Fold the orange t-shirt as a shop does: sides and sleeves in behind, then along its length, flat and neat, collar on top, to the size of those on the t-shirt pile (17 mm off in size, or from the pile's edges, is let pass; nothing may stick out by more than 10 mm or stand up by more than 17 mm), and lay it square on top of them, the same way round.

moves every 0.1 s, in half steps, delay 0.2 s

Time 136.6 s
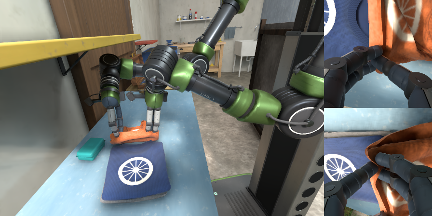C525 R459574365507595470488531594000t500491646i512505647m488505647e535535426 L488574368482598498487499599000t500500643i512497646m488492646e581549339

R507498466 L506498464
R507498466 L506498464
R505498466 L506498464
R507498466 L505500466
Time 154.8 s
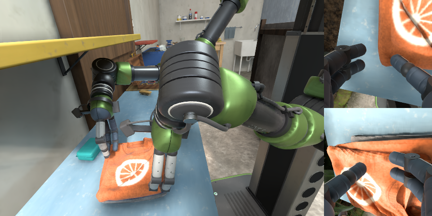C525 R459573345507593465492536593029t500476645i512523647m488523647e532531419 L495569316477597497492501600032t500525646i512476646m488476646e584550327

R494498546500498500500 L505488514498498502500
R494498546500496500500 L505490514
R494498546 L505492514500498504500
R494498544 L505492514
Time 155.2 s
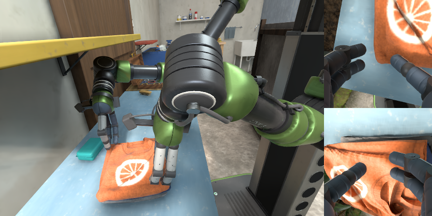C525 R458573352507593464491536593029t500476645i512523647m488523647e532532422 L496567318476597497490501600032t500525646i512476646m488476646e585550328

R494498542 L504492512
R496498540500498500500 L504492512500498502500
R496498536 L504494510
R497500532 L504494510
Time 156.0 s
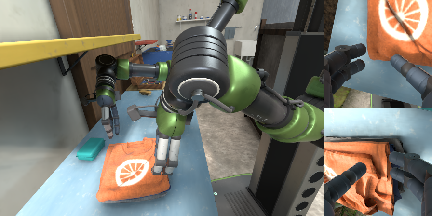C525 R456573365508593464489536593029t500476645i512523647m488523647e532533427 L497565322474596497489500599032t500525646i512476646m488476646e587550329

L502498504
hold
R502498502
hold
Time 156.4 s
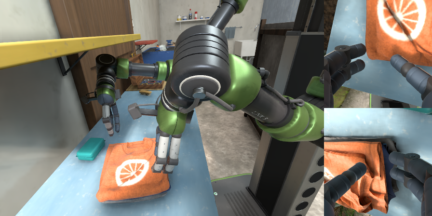C525 R455573368508593465488535593029t500476645i512523647m488523647e532533428 L497565322473596496488500599032t500525646i512476646m488476646e588550330

hold
L502498504t500502500i500498500m500498500
R504500500 L502498508
R506502498 L501498514i500498500
R506502494 L499498520
R508502492 L495498528
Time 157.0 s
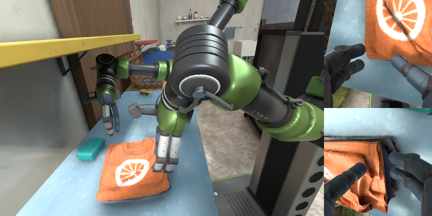C525 R455573368508593465488535593029t500476645i512523647m488523647e532533428 L497565323473596496488500599035t500527646i512475647m488474646e588550330

R508502490502500500500 L495498534
R509504488504502500500 L494500542
R509504488504502502500 L492500546500500498500
R511504486506502502500 L492502550
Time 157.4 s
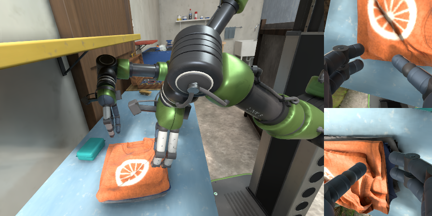C525 R456574366508594466488535593029t500476645i512523647m488523647e532534427 L496565328473596496488500599036t500527646i512474647m488474646e588550331

R511504486508502502500 L492502552
R511502484508502502500 L492504552
R513504483508502502500 L492506552
R511504484508502502500 L492508552
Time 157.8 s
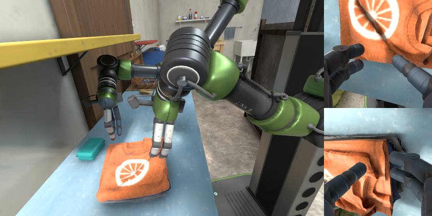C525 R458575363507595470489531595029t500476645i512523647m488523647e534534425 L494565337474597496488501599036t500527646i512474647m488474646e587550333

R511504484510502502500 L492510550500500498500
R511502484510502502500 L492512550
R511502486510502502500 L492514548
R511502486508500500500 L494514544502500500500
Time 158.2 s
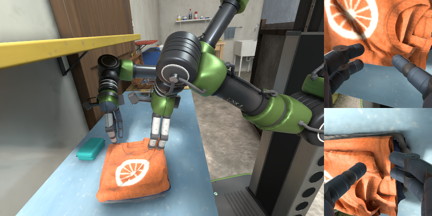C525 R459576361506597475490526596029t500476645i512523647m488523647e535534423 L492567345475597496488501599036t500527646i512474647m488474646e586550334

R509502488508500500500 L496512540
R508500490506502500500 L497510534
R508500492506502502500 L497508528
R506500494 L499506518500500498500
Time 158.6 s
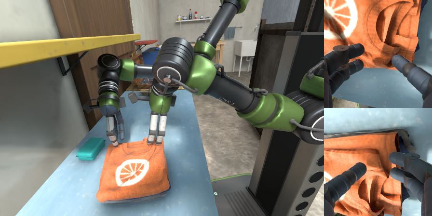C525 R461576358506598480491520597029t500476645i512523647m488523647e535534421 L491570353475597497488500599036t500527646i512474647m488474646e586550336

R504498496 L499504512
R502498498502500500500
R502498500
hold
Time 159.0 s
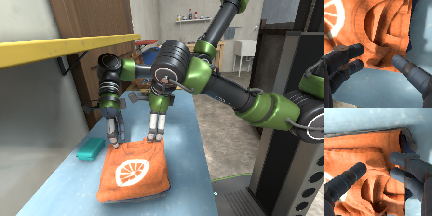C525 R461576357505598482491518598029t500476645i512523647m488523647e535534420 L490571356476597497488501599036t500527646i512474647m488474646e585550336

hold
L504500502
R502502500502500502500 L504504502
R502504500506500502500 L502508502
R502506500510500502500 L502512500
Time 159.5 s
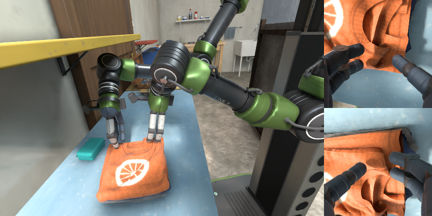C525 R462576357505598483491518598029t500476645i512523647m488523647e535534420 L490571357476597497488500599036t500527646i512474647m488474646e586550336

R502508498512500501500 L502516500
R504510498512500503500 L504518500
R504512498512500503500 L504518502
R502510500512500503500 L504518502500500502500
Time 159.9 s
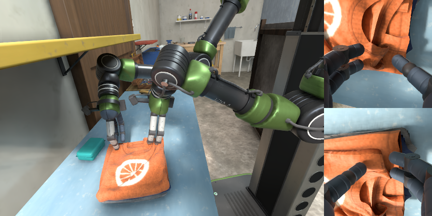C525 R461578357504599489491512599029t500476645i512523647m488523647e535533418 L490574357476597497488500599036t500527646i512474647m488474646e587550336

R502510500512500503500 L504518502
R502508500512500503500 L504516500
R502506498510500502500 L502512500
R502504500 L502508500
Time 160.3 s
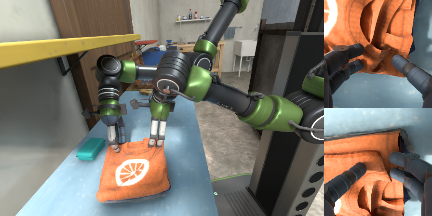C525 R462580357502600496491504600029t500476645i512523647m488523647e535533417 L491577357476597497488500599036t500527646i512474647m488474646e589551336

hold
hold
hold
hold
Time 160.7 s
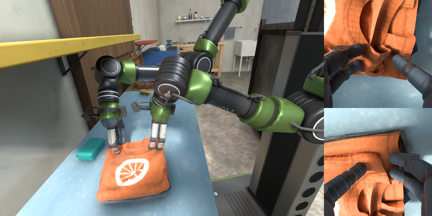C525 R462581357502600500491501600029t500476645i512523647m488523647e535532416 L491579357475597497488500599036t500527646i512474647m488474646e589551336

hold
Rt500500501
Rt500504501i500494500m500495500 Lt500494500i500505500m500504500
Rt500505500
Rt500506500i500494500m500494500 Lt500494500i500505500m500504500
Rt500506500i500494500m500494500 Lt500494500i500505500m500504500
Rt500506500i500494500m500494500 Lt500494500i500505500m500504500
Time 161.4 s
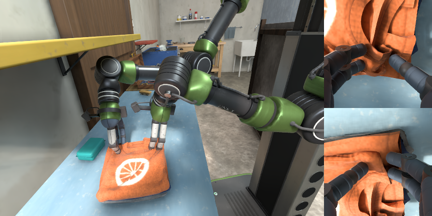C525 R462581357502600500491501600020t500480646i512517647m488518647e535532416 L491578356475597497488500599026t500522646i512479647m488477646e589551336

Rt500506500i500494500m500494500 Lt500494500i500505500m500504500
Rt500506500i500494500m500494500 Lt500494500i500505500m500504500
Rt500506500i500494500m500494500 Lt500494500i500505500m500504500
Rt500507499i500494499m500494499 Lt500494500i500505500m500505500
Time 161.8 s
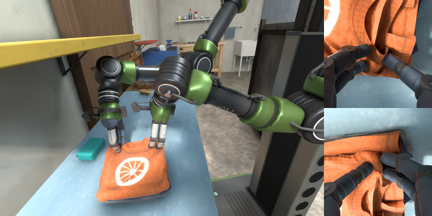C525 R462581357502600500491501600008t500486646i512511647m488512647e535532416 L491578356475597497488500599015t500515646i512484647m488481646e589551336

Rt500507499i500493499m500494499 Lt500494500i500505500m500505500
Rt500507499i500494499m500494499 Lt500494500i500505500m500505500
Rt500501500i500494500m500494500 Lt500494500i500505500m500505500
Rt500501499i500494499m500493499 Lt500494500i500506500m500505500
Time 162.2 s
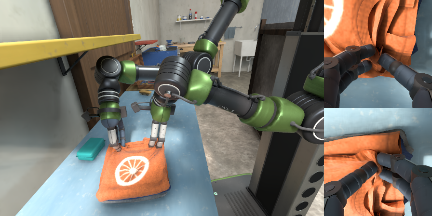C525 R462581357502600500491501600000t500491647i512506647m488508647e535532416 L491578356475597497488500599003t500508646i512489647m488486647e589551336

Rt500504499i500496499m500495499 Li500506500m500506500
Rt500514494i500491495m500492495 Lt500496499i500507499m500506500
Rt500522489i500485492m500486492 Li500508499m500506500
Rt500528484i500480488m500480489 Lm500507499
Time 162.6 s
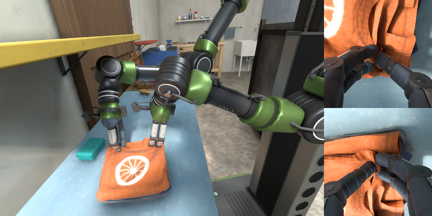C525 R462581357502600500491501600000t500490647i512505648m488506648e535532416 L491578357475597497488500599000t500505647i512492648m488490647e589551336

Ri500480489 Li500504498m500508498
Lt500495498i500505498m500504499
Lt500486493i500512494m500510495
Lt500478488i500518491m500516492
L502500502t500473483i500523488m500520489
Lt500474484
hold
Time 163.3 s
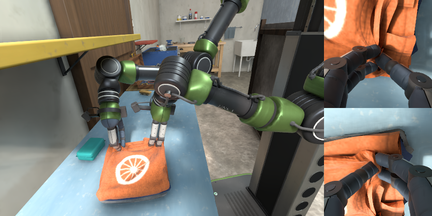C525 R462581357502600500491501600000t500492646i512504647m488506647e535532416 L491578357475597497488500599000t500504646i512495648m488494647e589551336

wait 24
R500496502 L502496502
R500494502498500500500 L502494502498500498500
R500490502494500500500 L500494502496500498500
R502490502492500500500 L500494502492500498500
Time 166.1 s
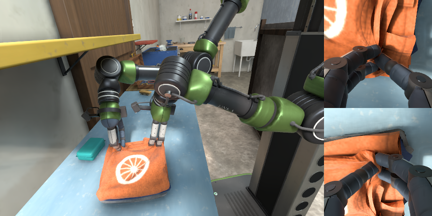C525 R462581357502600499491501600000t500492646i512504647m488506647e535532416 L491578357476597496488501599000t500504646i512495648m488494647e589551336

R500488504488498499500 L502492504490500498500
R498486504486498499500 L502490506486500497500
R496486504484498497500 L502490508486500497500
R496488506482498497500 L500492508484500497500
